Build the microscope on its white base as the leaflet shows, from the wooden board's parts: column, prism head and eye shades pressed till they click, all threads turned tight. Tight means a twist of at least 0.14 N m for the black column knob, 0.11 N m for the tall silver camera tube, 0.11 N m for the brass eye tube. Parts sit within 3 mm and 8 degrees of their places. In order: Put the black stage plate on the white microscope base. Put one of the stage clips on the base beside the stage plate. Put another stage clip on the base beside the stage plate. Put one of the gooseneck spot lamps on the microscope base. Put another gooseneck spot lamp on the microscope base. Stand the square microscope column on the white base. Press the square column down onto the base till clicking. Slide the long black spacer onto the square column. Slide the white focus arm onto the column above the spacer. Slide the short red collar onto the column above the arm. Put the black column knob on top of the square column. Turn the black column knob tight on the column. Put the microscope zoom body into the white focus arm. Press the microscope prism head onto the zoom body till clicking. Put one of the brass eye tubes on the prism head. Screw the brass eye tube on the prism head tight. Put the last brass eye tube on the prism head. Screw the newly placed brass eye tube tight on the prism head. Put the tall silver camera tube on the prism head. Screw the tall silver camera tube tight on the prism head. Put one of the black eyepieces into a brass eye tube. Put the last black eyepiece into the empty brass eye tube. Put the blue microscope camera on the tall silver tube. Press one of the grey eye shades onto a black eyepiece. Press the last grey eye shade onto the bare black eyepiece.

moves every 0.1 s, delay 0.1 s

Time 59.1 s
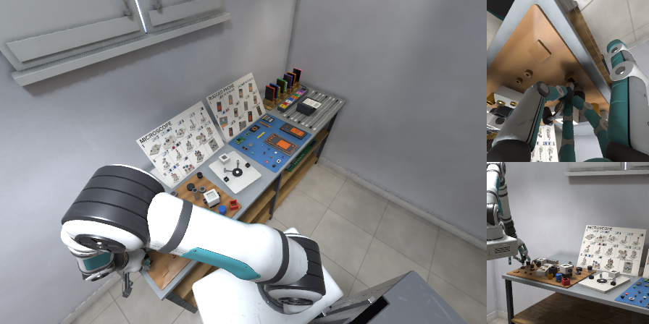C549 R403709305506594533424483563014t500484646i591470644m507512646r492512646l407469644e456566280

R507474507500514499500
R511473513500517499500
R514475518500518499500m494484490l501501501
R517478521500519499500
R519482523500519499500
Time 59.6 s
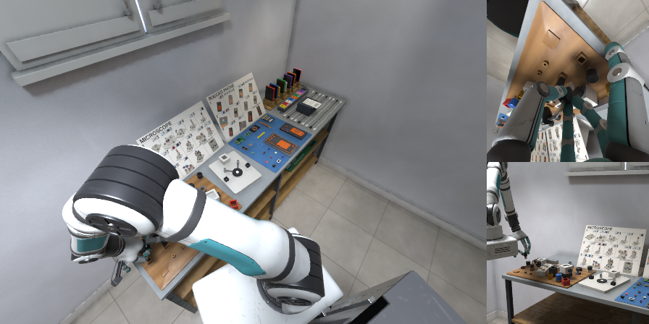C549 R409696311517594530445484582014t500484646i590471645m508512646r492512646l410471645e462559283

R520485524500519499500
R521489525500518499500
R522490526500518499500
R522492526500519499500
R522493526500519499500
